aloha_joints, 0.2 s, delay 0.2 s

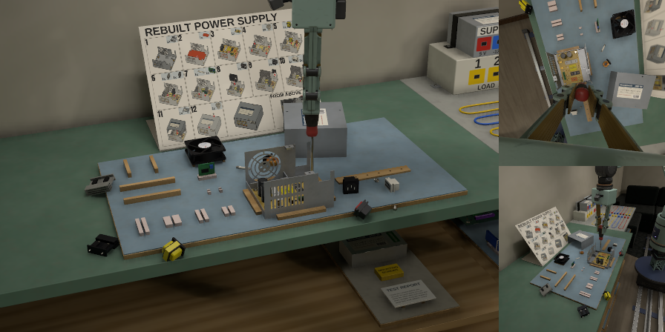R joints -34 41 77 0 61 -11, 782 503 211, 1 1 -100, 70 -72 0, 30. Torso joints 67. Base. Camera -223 1558 816, 67 -59 -46, -67 -74 -3
[-0.587, 0.723, 1.340, 0.007, 1.060, -0.188, 0.17, 0.067, 0.000, 0.000, 0.000]

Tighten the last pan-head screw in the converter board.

[-0.591, 0.721, 1.351, -0.011, 1.048, 0.472, 0.12, 0.066, 0.000, 0.000, 0.000]
